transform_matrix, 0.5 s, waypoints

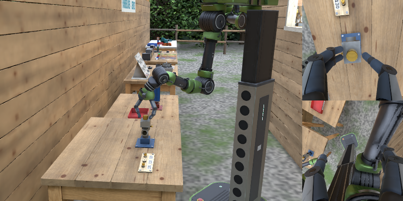R 248 -234 1581, 4 2 -100, -26 -97 -3, 126, tips 0 -75 146, 12 74 147, -12 74 147. L 181 666 1014, -9 17 -98, 87 50 0, 46, tips 0 32 145, 12 -31 146, -12 -31 147. Base. Camera -970 1802 1544, 67 -69 -27, -71 -70 1
right matrix: 0.966 -0.255 0.037 0.248 -0.256 -0.966 0.022 -0.234 0.031 -0.031 -0.999 1.581; gripper: 0.126; thumb: 0.000 -0.075 0.146; index: 0.012 0.074 0.147; middle: -0.012 0.074 0.147
left matrix: -0.487 0.868 -0.091 0.181 0.852 0.496 0.168 0.666 0.191 0.004 -0.982 1.014; gripper: 0.046; thumb: 0.000 0.032 0.145; index: 0.012 -0.031 0.146; middle: -0.012 -0.031 0.147
base: 0.000 0.000 0.000

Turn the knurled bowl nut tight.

right matrix: 0.966 -0.255 0.037 0.248 -0.256 -0.966 0.022 -0.233 0.030 -0.031 -0.999 1.581
left matrix: -0.487 0.868 -0.091 0.154 0.852 0.496 0.168 0.663 0.191 0.005 -0.982 1.014; thumb: 0.000 0.032 0.146; index: 0.012 -0.030 0.146
